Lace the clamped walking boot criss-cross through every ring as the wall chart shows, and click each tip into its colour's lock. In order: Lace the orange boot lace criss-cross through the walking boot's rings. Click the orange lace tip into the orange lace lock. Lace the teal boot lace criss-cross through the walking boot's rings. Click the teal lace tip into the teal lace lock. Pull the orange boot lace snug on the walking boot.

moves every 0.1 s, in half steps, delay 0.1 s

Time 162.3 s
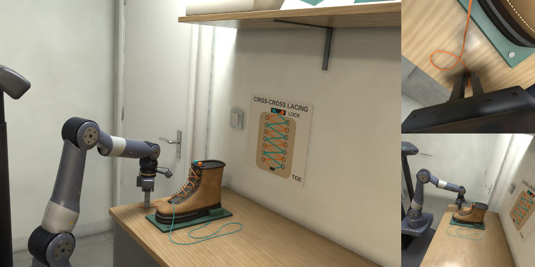C512 R453661612500600500508500400018e406573549

R493508498500520500500
R498508499500510500500
R499506498
hold
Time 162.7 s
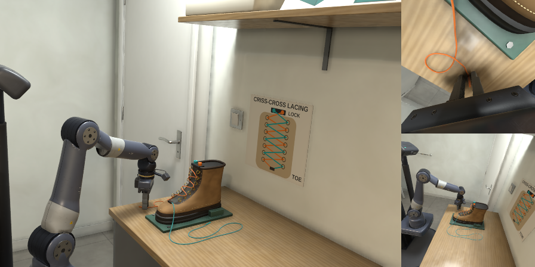C512 R452662612500600500498500400018e406573549

hold
R499502498500500500483
hold
hold
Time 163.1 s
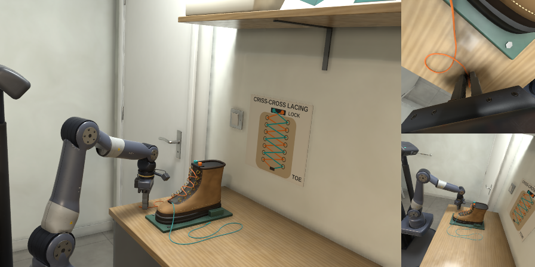C512 R452662611500600500498500400005e406573548

hold
hold
hold
hold
R500488500
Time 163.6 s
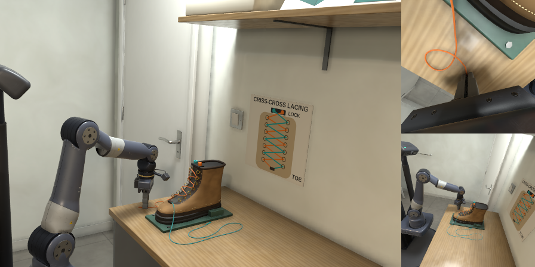C512 R452662611500600500498500400004e406573548

R498470501502498499500
R497444505503490495500
R497424511503478489500
R495414520505466482500
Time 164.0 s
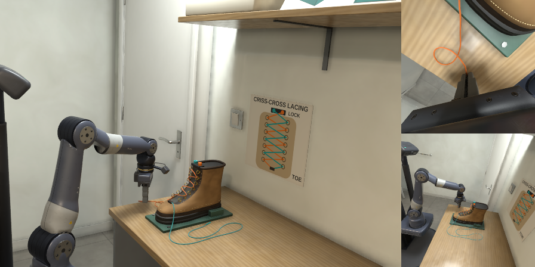C512 R452654613503600501504501400004e404572546

R493410525508458477500
R490410530511450472500
R490410532510448470500
R491426527509456474500
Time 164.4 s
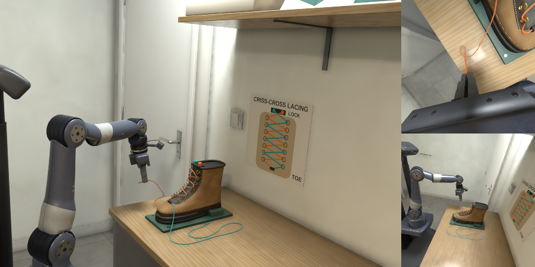C512 R450634619520597511537503407004e398570540

R495444520507466481500
R498472509504482491500
R499490502
hold
